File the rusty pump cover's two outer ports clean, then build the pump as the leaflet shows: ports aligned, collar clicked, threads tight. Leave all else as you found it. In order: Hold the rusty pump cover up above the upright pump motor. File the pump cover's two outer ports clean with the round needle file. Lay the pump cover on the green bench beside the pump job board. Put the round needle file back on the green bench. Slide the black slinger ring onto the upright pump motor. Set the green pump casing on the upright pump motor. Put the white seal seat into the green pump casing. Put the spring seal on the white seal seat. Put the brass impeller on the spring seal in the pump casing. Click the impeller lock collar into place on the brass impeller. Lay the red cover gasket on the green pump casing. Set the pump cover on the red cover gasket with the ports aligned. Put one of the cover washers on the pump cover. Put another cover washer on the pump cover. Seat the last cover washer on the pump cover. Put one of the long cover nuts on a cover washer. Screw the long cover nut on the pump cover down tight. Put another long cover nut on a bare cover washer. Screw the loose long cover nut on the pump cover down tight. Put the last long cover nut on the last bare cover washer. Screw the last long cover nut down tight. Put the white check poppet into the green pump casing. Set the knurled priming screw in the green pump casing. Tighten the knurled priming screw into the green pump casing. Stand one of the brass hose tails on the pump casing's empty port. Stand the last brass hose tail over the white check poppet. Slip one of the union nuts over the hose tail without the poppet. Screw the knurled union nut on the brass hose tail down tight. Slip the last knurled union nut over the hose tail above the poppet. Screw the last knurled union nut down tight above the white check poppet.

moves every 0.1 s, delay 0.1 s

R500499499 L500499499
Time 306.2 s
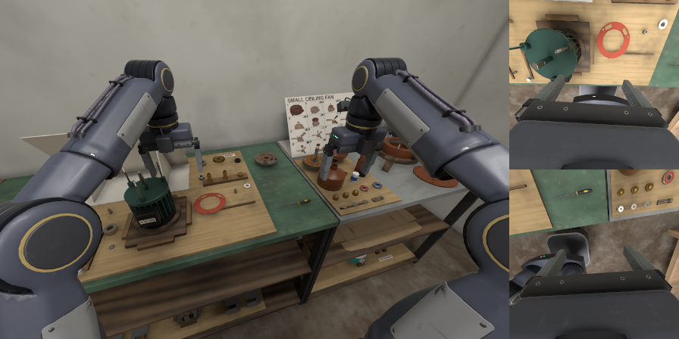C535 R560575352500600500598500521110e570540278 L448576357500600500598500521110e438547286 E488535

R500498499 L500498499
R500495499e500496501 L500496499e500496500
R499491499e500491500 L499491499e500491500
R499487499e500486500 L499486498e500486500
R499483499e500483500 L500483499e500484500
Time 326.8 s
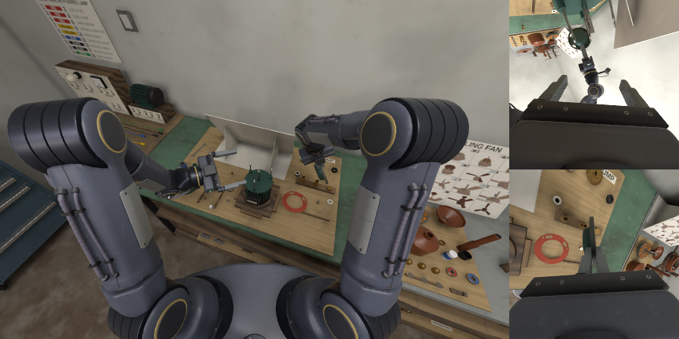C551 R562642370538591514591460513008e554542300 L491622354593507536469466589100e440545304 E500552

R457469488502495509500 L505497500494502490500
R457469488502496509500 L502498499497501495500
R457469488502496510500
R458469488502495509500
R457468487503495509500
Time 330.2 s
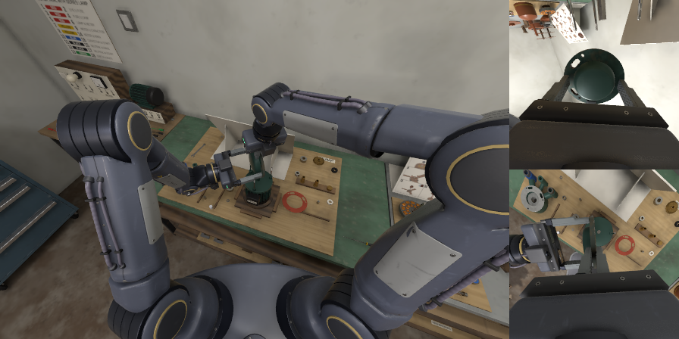C551 R504611355490596527594500534008e558534281 L503621357594500534467476591092e446548309 E500552

L500499499500500500460
L501499499500500500460
L501499499501500500460
hold
L500499499500500500460
L500499499500500500460
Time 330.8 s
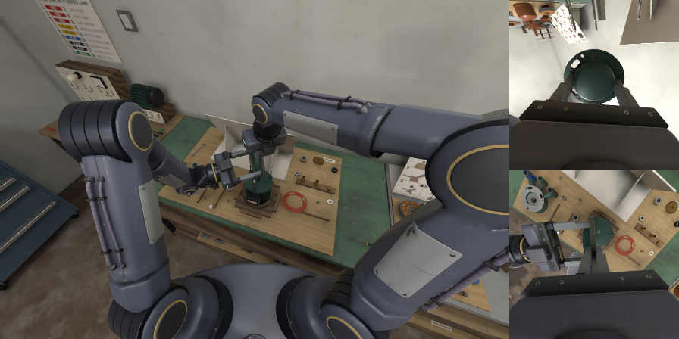C551 R504611355490596528594500534008e558534280 L503621357594500534467475591075e446548309 E500552

L500499499500500500490
L500500499500500500490
L500500499500500500490
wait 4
R500499499500500501518
hold
hold
L501498498
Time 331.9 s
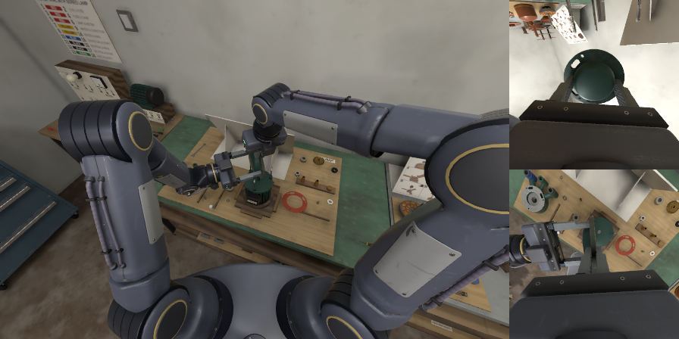C551 R504612355490596527594500534015e558534281 L503622358594501534467476591075e446548309 E500552

hold
R501500498
hold
hold
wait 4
R501494497 L500498499494500497500
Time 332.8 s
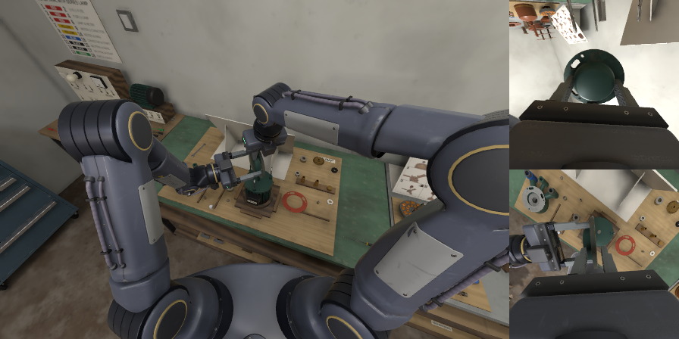C551 R504611355489596527594501534026e558534280 L503621357594501534467476591075e446548309 E500552

R501486495 L500498499483500494500
R502478493 L500498499475500491500
R503474491 L500498499474500490500
R509479490500503500500 L500499499474499489500
R518492489498509502500 L500499499473499489500
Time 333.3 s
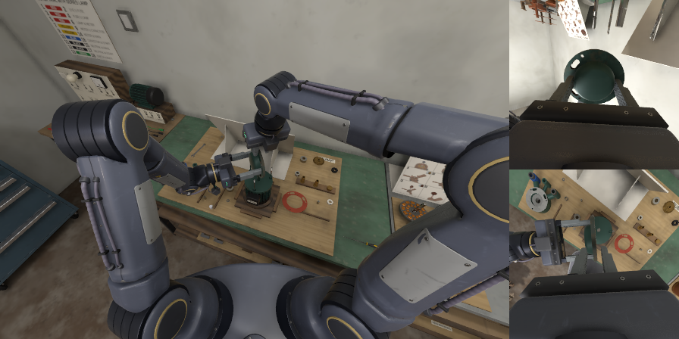C551 R506602352490596528595501533026e562533276 L503621358594501534466519592075e444548309 E500552

R529506488496516503500 L501498498479500492500e500500500
R539514486495521504500 L500498499490500496500
R544520483495523505500
R544526482495524505500
R541529483495523504500
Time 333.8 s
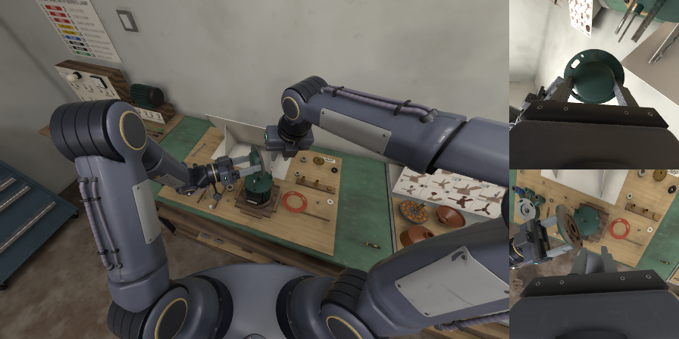C551 R524608345491597524600509500026e571533267 L502621358594501534468540586075e443548309 E500552

R542532484495522504500 L500498499
R542532484495522504500
R541531484495522503500
R541531484496523502500
R540531484496523502500
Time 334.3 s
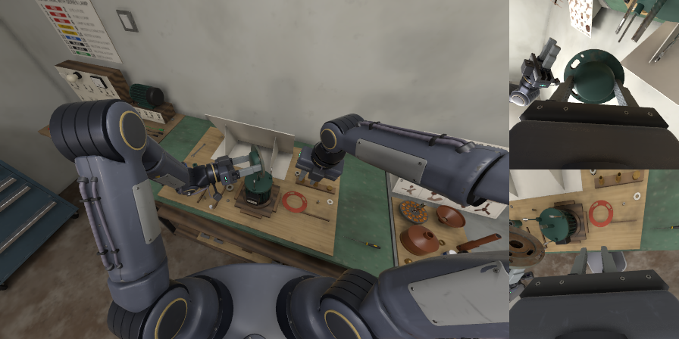C551 R546626337493598518590514458026e577534261 L503621358594501534468540586075e443548309 E500552

R541531484496523503500
R541531484496523503500
R541531484496522502500
R542532483496523501500
R541531484496523501500
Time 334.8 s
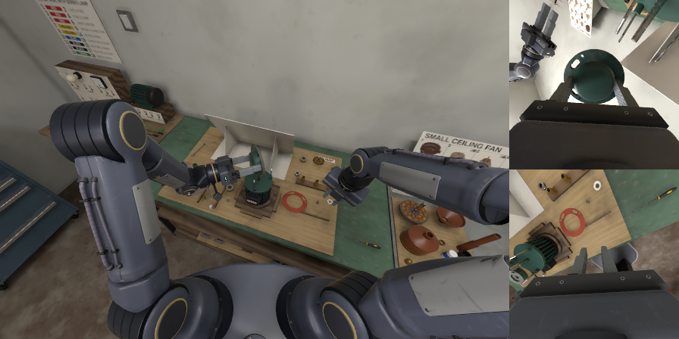C551 R570645328495599513560513421026e578535262 L503621358594501534468539586075e443548309 E500552

R541531484496523501500
R541531484496523501500
R542532483496523500500
R541531484497522500500
R540531484497523500500
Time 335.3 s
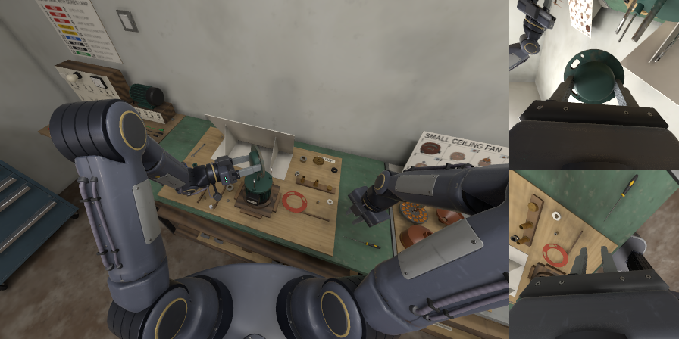C551 R590660321497600507526508404026e578537277 L503621358594501534468539586075e443548309 E500552

R541531484497523500500
R541531485497523499500
R540530485497522499500
R538529485497521499500
R532524487498518499500
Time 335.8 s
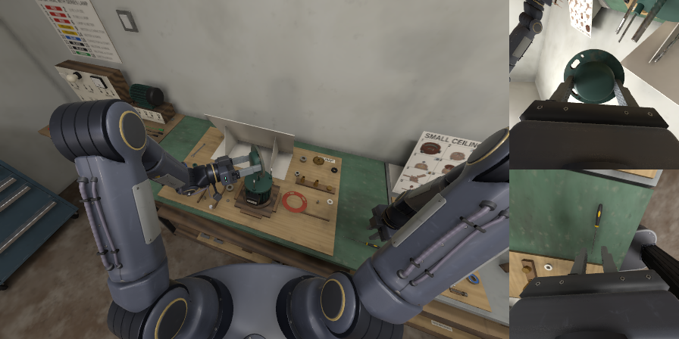C551 R612677313499600502484502401026e589548292 L502621358594501534468539586075e443548308 E500552

R525519489499514499500
R516511493499509499500
R506504497
R500500499500501500500
hold
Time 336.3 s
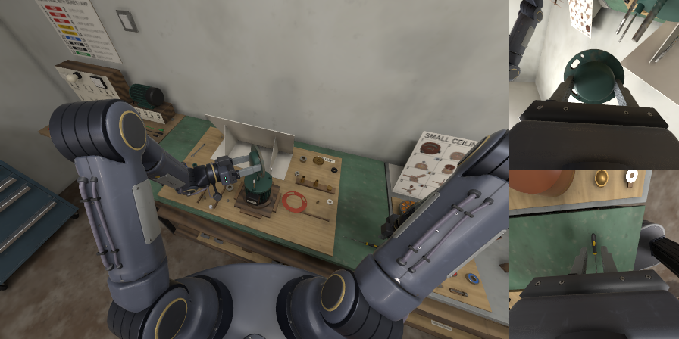C551 R621685309500600500466500406026e594554296 L502621358594501534468539586075e443548308 E500552

hold
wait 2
L498498499
R498498499
hold
R499499499
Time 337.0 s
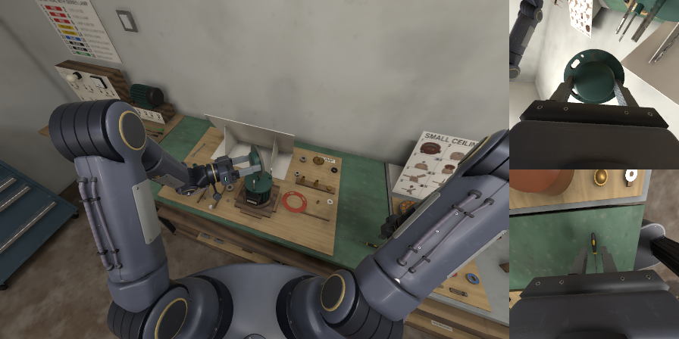C551 R621684309500600500466500406026e594553295 L502621358594501534468539586075e443548308 E500552

hold
R500501499
R498511500500501500500
R497521501500502500500
R497523501
R498520500501501499500
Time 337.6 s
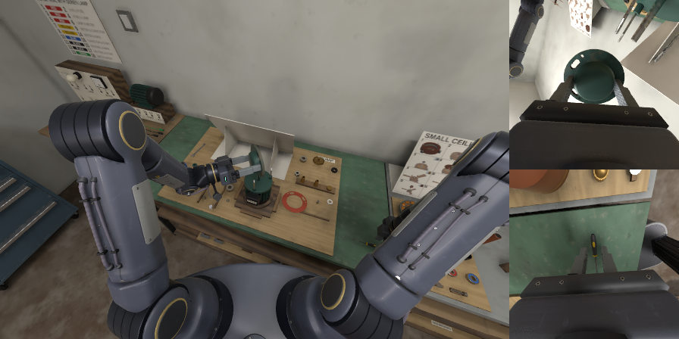C551 R620692310500600499464499407026e598559299 L502621358594501534468539586075e443548308 E500552

R498515500501501499500
R498512499
R500509499
R500506499
hold
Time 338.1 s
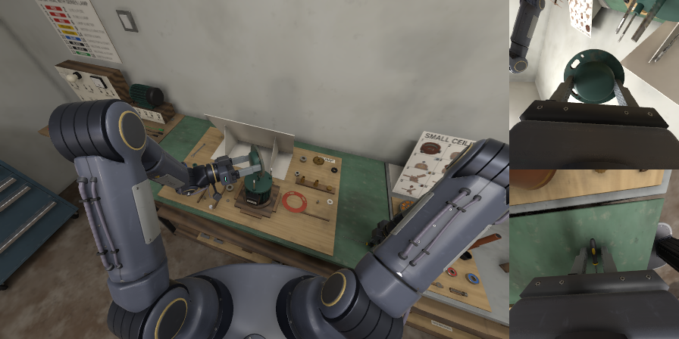C551 R620698310500600500464500407026e601564301 L502621358594501534468539586075e443548308 E500552

R499501499500500500474
hold
hold
hold
L500498499
hold
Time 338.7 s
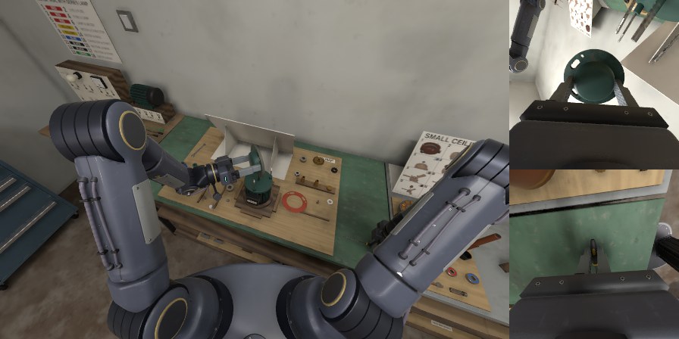C551 R620698310500600500464500407011e601564301 L502621358594501534468539586075e443548309 E500552

hold
hold
R497489501
R492477504501498500500
R481470512502495501500
R471469518503492502500
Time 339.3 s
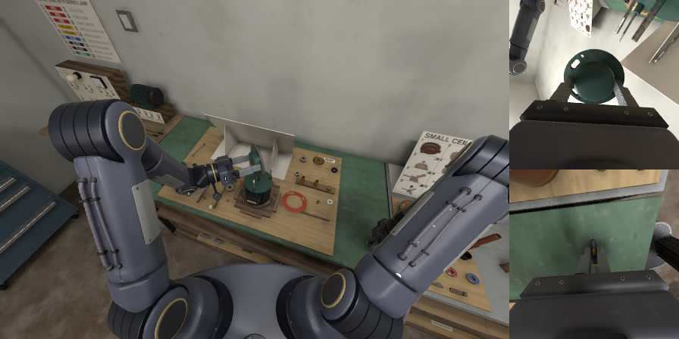C551 R616691312499600502467501406011e595557299 L502621358594501534468539586075e443548308 E500552

R465467523504490501500
R462466524504490501500
R461466524504490502500
R461466524504490502500
R462466524504490501500
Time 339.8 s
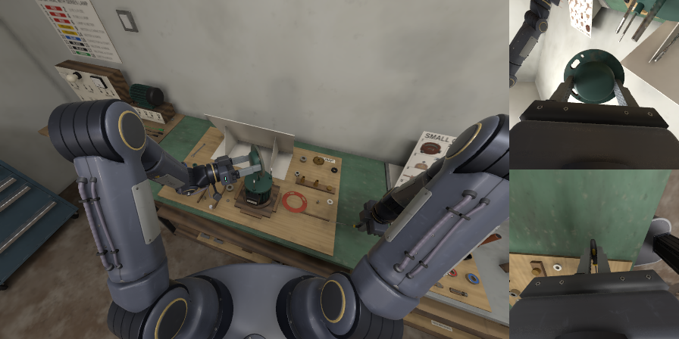C551 R599675324496600508483507402011e580544292 L502621358594501534468539586075e443548308 E500552

R462466524504490501500
R463467524504490501500
R462466525505490501500
R462466525505490501500
R463467524505490500500
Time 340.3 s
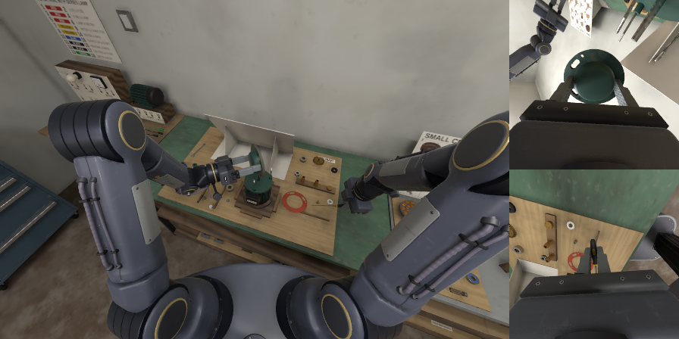C551 R577655339493599515503516401011e571536282 L502621358594501534468539586075e443548308 E500552

R462466524505490500500
R462466524505490500500
R463466524505490500500
R463467524505490500500
R463467524505490500500
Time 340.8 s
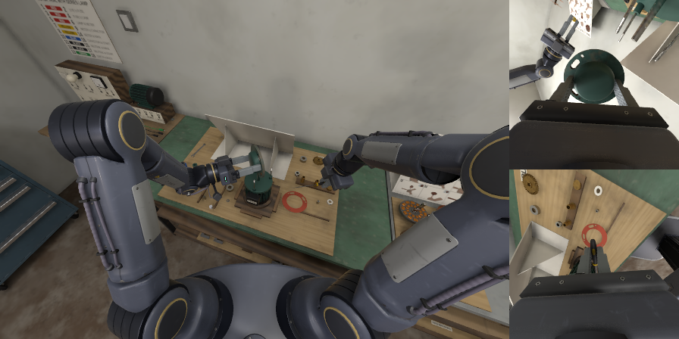C551 R559639351490597522519523405011e567534276 L502621358594501534468539586075e443548308 E500552

R465470522505491500500
R470476515504493500500
R474483509503495500500
R478490502502497500500
R482496496
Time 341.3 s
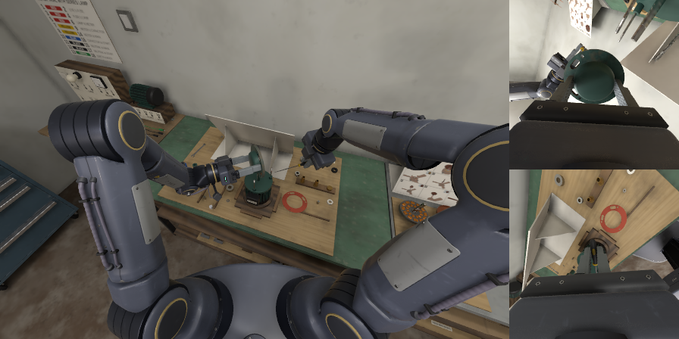C551 R543626360488596527532529410011e563533276 L502621357594501534468539586075e443548308 E500552

R490498496
R497499498
hold
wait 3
R501499498
hold
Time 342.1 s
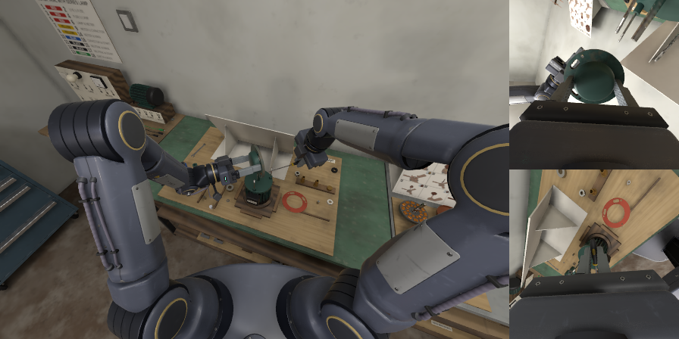C551 R539626359487595527532530410011e563533276 L502621357594501534468539586075e443548308 E500552

hold
hold
R495500497
R491500495
R490500494
R492499495
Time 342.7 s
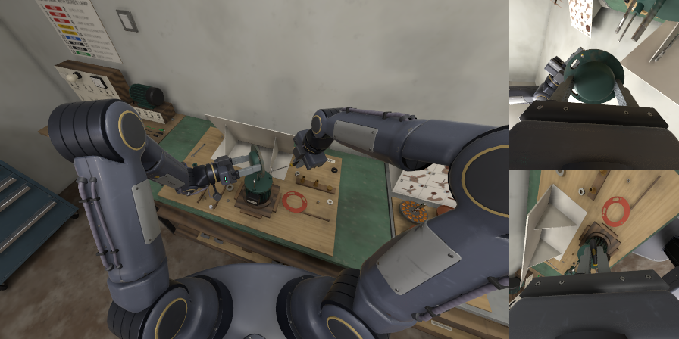C551 R537626358487595527532530410011e562533275 L502621357594501534468539586075e443548308 E500552

R493499496
R494499497
R496499498
hold
hold
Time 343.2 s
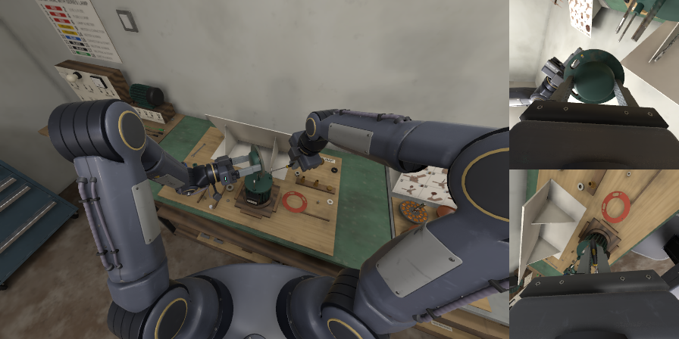C551 R534626357487595527532530410011e561533275 L502621358594501534468539586075e443548308 E500552

hold
R494498491
R487498484 L500498499501500500500
R480499483 L500498499504500501500
R475502487 L499498500507500502500
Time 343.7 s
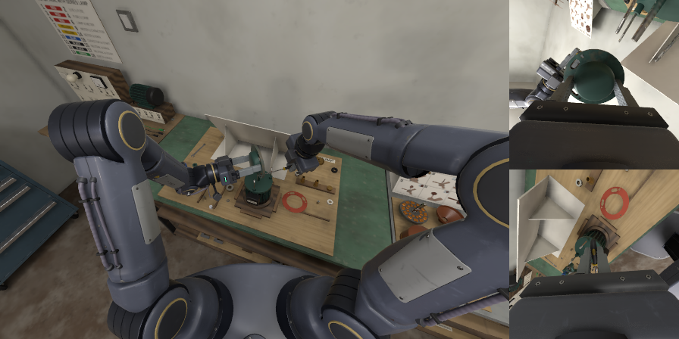C551 R529626353487595528531530410011e561532272 L502621357594501534468537587075e443548308 E500552

R472503490 L499498500509499502500
R477503492 L499498501507499502500
R507499499 L500498500498499499500
R532496506 L501498500491499496500
R522498503499499500500 L501498500495499497500
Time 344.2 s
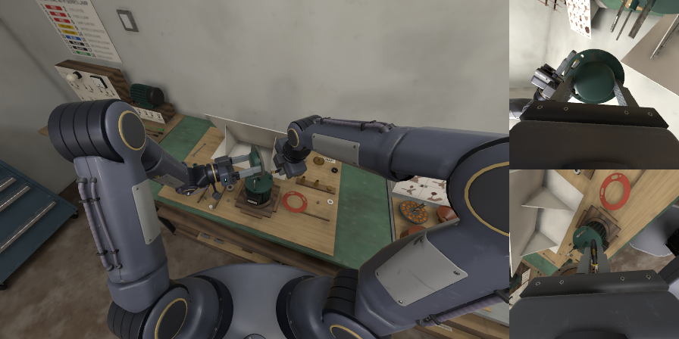C551 R527626352487595527532530410011e561532272 L503621357594501534468536588075e443548308 E500552

R493501496 L499498500503499500500
R474502491 L498498500508500502500
R472502490 L498497500509500502500
R483502493 L500498501506499501500
R494501496 L500498501
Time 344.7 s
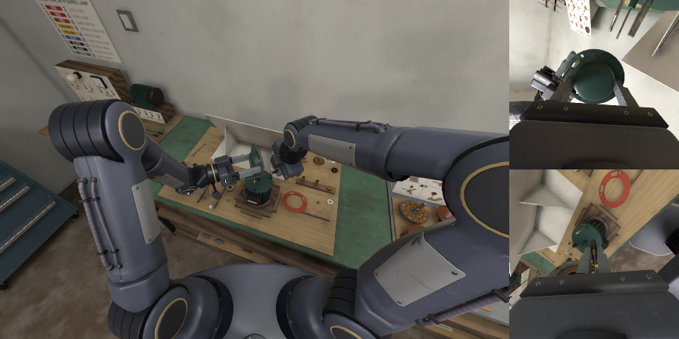C551 R520627350488595527532530410011e557532273 L502621357594501533468527591075e443548308 E500552

hold
hold
R524497504 L500498500494499497500
R542495509 L500498500488499495500
R524498503 L500498500494499497500
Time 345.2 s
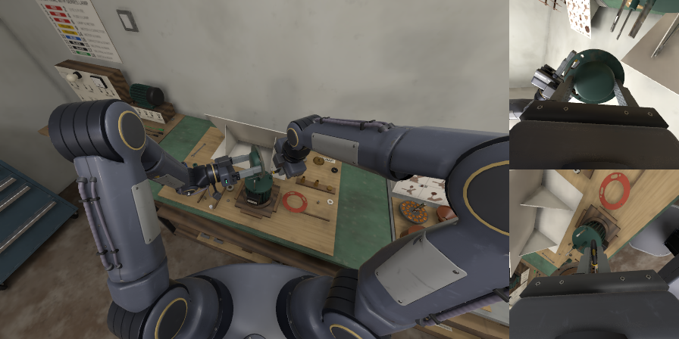C551 R529626353487595527531530410011e561532273 L503621357594501534468537587075e443548308 E500552

R493501495 L499498500503499501500
R474503490 L498498500508500502500
R476503491 L499497501509500502500
R505503501 L500497501509499502500e505500501
R530504509 L500497501509498503500
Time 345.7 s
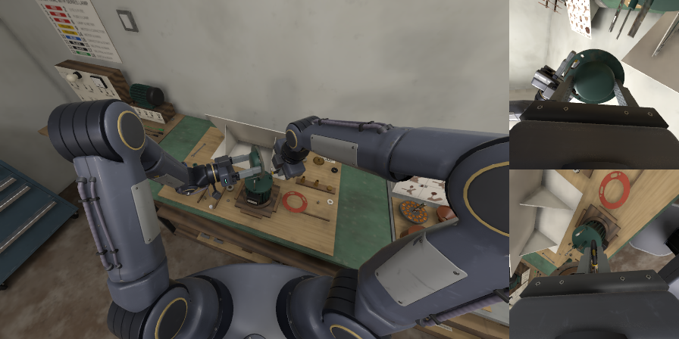C551 R526627352487595527531530410011e559532273 L503621357594501533467524592075e444548308 E500552

R520504505 L500498500509499503500
R492503496 L499498500509500502500
R474503491 L498498500509500502500
R476503492 L499498501509499503500
R505503501 L500498501510499503500
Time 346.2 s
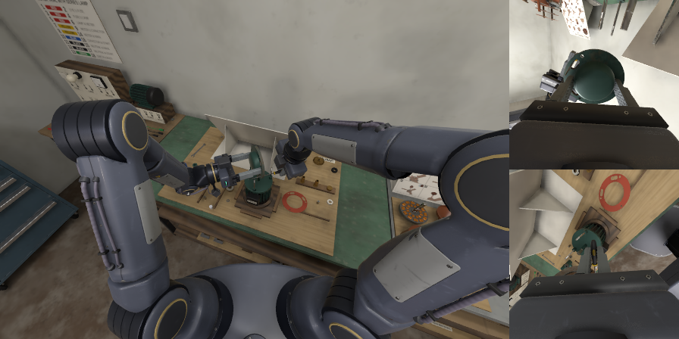C551 R522629352488595527531530410011e557532275 L503621357594501533467509594075e444548308 E500552

R530503510 L500498501510499502500
R520504506 L500498501509499502500
R492503497 L499498500509499503500
R474502491 L498498499509499503500
R476502492 L498498500509499502500
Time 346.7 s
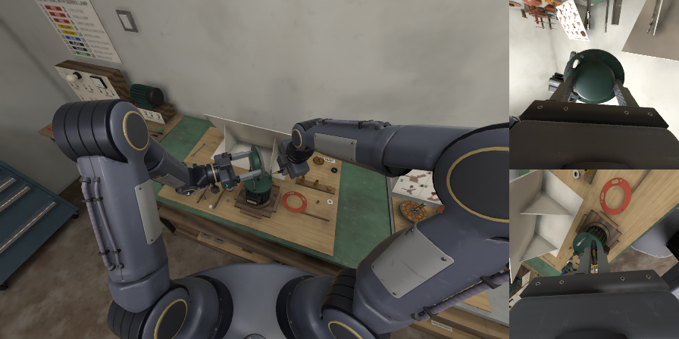C551 R523631353487595527531530410011e557533276 L502621357594501533467492594075e445548308 E500552

R504503502 L500498501509499502500
R530503511 L500497501510499503500
R520503506 L501497500510499503500
R492503496 L500498500509500502500
R473502491 L498498500509500502500
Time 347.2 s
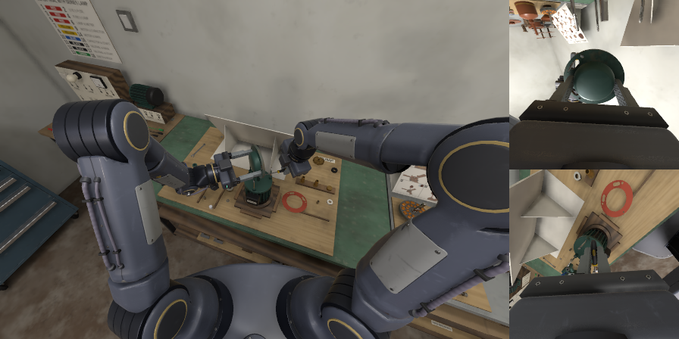C551 R525632355487595527531530410011e556533278 L502621357594501534468476591075e445548308 E500552

R476502493 L498498500509500503500
R504503503 L500497500510499503500
R530503511 L501497501510499502500e505501501
R520503507 L501498501509499502500
R491502497 L500498500509500503500
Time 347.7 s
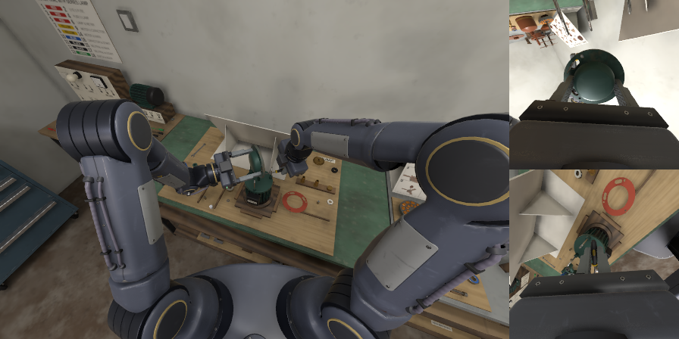C551 R527634358487595527531530410011e556534280 L502621357594501534469460587075e446548308 E500552

R473501492 L498498499510500503500
R475500493 L499498500510499502500
R504501503 L500498501510498502500
R529502512 L500498501510499503500
R519502507 L500498501509500503500
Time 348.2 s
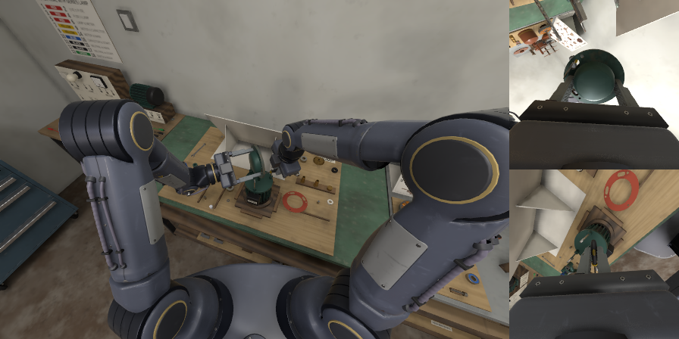C551 R525634359487595527532530410011e555534282 L503621357594501534472445579075e447548308 E500552

R492501498 L500498500509500503500
R473500492 L499498499510499503500
R475500494 L499498500510499503500
R504501503 L500498501510499503500
R530501512 L500498501510499502500
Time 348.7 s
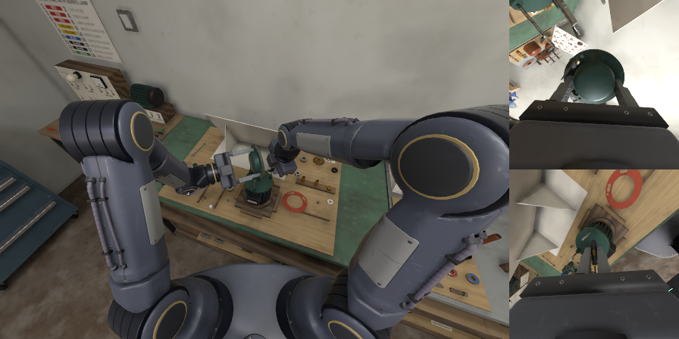C551 R523635360487595527532530410011e552534283 L503621357594501534476431568075e448547308 E500552

R521501508 L500498500510499503500
R491501497 L500498500509500503500
R472500492 L499497499509500503500
R475499494 L499498500510499502500e505501502
R504500504 L500498501510499502500
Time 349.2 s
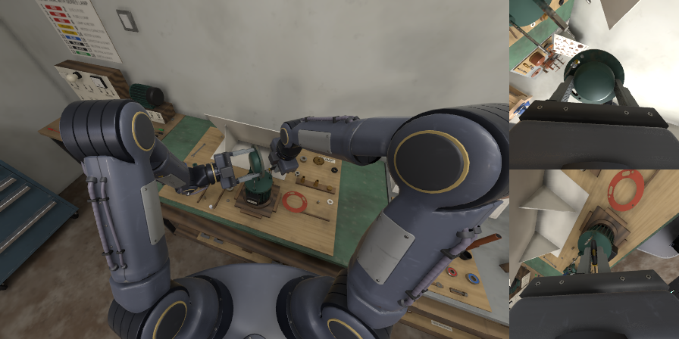C551 R518635361487595527532530410011e550535285 L503621357594501534481420557075e448547308 E500552

R530501512 L501498501510500502500
R520500508 L501498501510500503500
R492500498 L499498500509500503500
R472499492 L498497499509499503500
R471499492 L499497499509499502500
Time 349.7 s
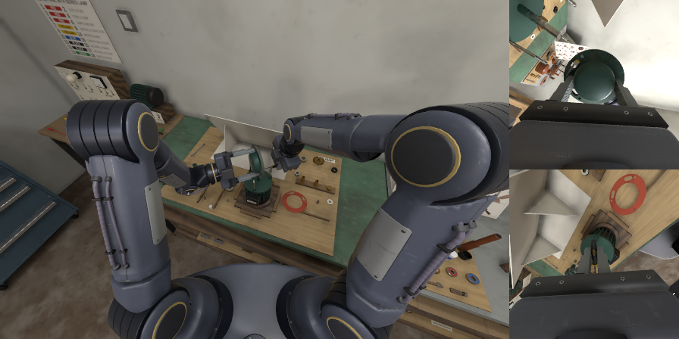C551 R519635363487595527531530410011e550535286 L502621357594502533485412545075e449548308 E500552

R482499495 L500498500507499501500
hold
hold
hold
R522499505 L500497500505500501500
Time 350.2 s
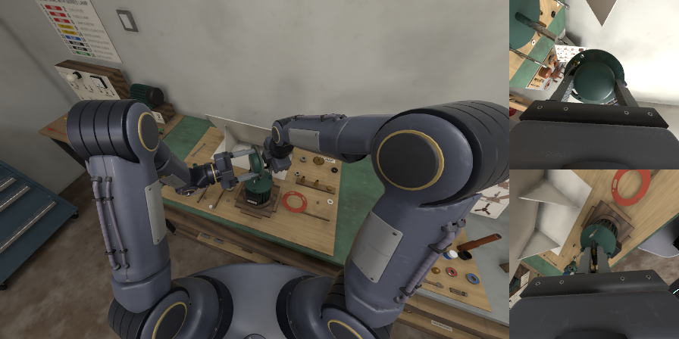C551 R515635363487595527532530410011e548535286 L502621357594501534487410540075e449548308 E500552

R538500512 L500497501508500502500
R523500508 L500498501509499503500
R492499498 L500499500510499503500
R473497492 L498498499510499503500
R475498493 L499497500510500503500
